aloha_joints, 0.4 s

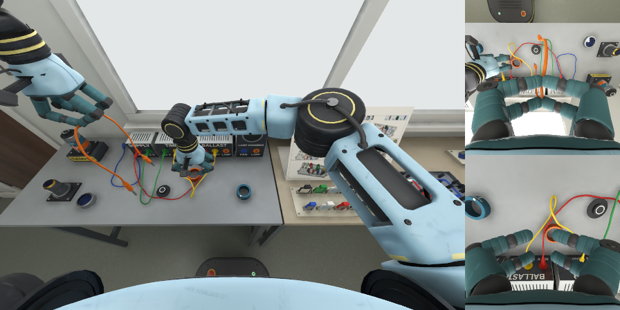R joints 97 -11 -106 71 103 -76 -11, 421 129 125, 0 0 -100, 0 100 0, 23, tips 19 -20 109, 19 20 109, -19 20 109, -19 -19 109. L joints 117 69 -86 108 110 -115 -47, 398 317 361, -1 0 -100, 0 100 0, 0, tips 19 5 107, 19 -6 107, -19 -7 108, -19 5 108. Torso joints 679. Base. Head 0 52. Camera 129 2 592, 61 0 -79, 0 -100 0
[2.048, 1.206, -1.493, 1.877, 1.917, -2.010, -0.817, 0.00, 0.019, 0.005, 0.107, 0.019, -0.006, 0.107, -0.019, -0.007, 0.108, -0.019, 0.005, 0.108, 1.697, -0.183, -1.848, 1.232, 1.795, -1.326, -0.199, 0.21, 0.019, -0.020, 0.109, 0.019, 0.020, 0.109, -0.019, 0.020, 0.109, -0.019, -0.019, 0.109, 0.679, 0.000, 0.000, 0.000, -0.002, 0.906]

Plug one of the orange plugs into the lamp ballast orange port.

[2.048, 1.206, -1.493, 1.878, 1.917, -2.010, -0.818, 0.00, 0.019, -0.008, 0.096, 0.019, 0.012, 0.088, -0.019, 0.013, 0.087, -0.019, -0.015, 0.087, 1.697, -0.183, -1.848, 1.231, 1.795, -1.326, -0.199, 0.21, 0.019, -0.020, 0.109, 0.019, 0.020, 0.109, -0.019, 0.020, 0.109, -0.019, -0.019, 0.109, 0.679, 0.000, 0.000, 0.000, -0.004, 0.906]
